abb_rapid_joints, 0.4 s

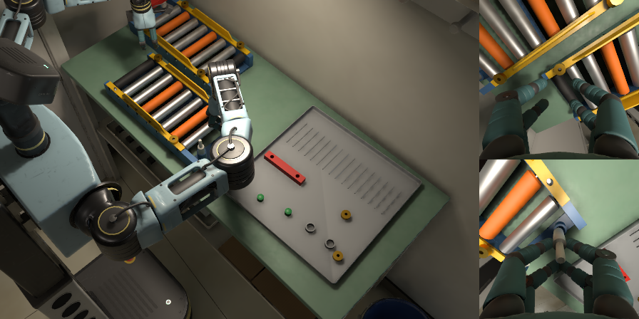R joints 89 13 -100 71 92 -80 96, 532 -32 111, 0 0 -100, 78 -62 0, 14, tips 19 -14 130, 19 15 130, -19 5 127, -19 -5 127. L joints 99 50 -108 72 -81 82 -102, 562 356 155, 0 0 -100, -53 -85 0, 34, tips 19 25 131, 19 -25 131, -19 -24 131, -19 24 131. Torso joints 724. Base. Camera -17 -666 1264, 37 38 -85, 72 -69 0
T_ROB_R: MoveAbsJ [89.1,13.0,-99.7,70.5,92.3,-80.2,96.0], vmax, fine, tool0;
T_ROB_R: g_MoveTo 13.5;
T_ROB_R: Set_thumb [18.6,-14.3,129.9];
T_ROB_R: Set_index [18.6,15.4,130.0];
T_ROB_R: Set_middle [-18.6,5.3,127.5];
T_ROB_R: Set_ring [-18.6,-5.5,127.3];
T_ROB_L: MoveAbsJ [99.3,50.3,-107.5,71.7,-81.4,81.9,-101.9], vmax, fine, tool0;
T_ROB_L: g_MoveTo 34.0;
T_ROB_L: Set_thumb [18.9,25.2,131.0];
T_ROB_L: Set_index [18.6,-25.1,131.2];
T_ROB_L: Set_middle [-18.6,-24.5,130.7];
T_ROB_L: Set_ring [-18.6,24.5,130.8];
Set_torso [723.8];
Set_base [0.0,0.0,0.0];

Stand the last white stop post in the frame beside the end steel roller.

T_ROB_R: MoveAbsJ [88.8,13.3,-100.5,71.7,90.8,-79.0,97.1], vmax, fine, tool0;
T_ROB_R: g_MoveTo 0.0;
T_ROB_R: Set_thumb [18.5,1.4,123.3];
T_ROB_R: Set_index [18.6,-9.5,118.1];
T_ROB_R: Set_middle [-18.6,-9.0,118.9];
T_ROB_R: Set_ring [-18.6,9.6,119.0];
T_ROB_L: g_MoveTo 33.7;
T_ROB_L: Set_thumb [19.1,25.3,131.5];
T_ROB_L: Set_index [18.6,-24.7,131.1];
T_ROB_L: Set_middle [-18.6,-24.7,130.7];
T_ROB_L: Set_ring [-18.6,24.7,130.8];
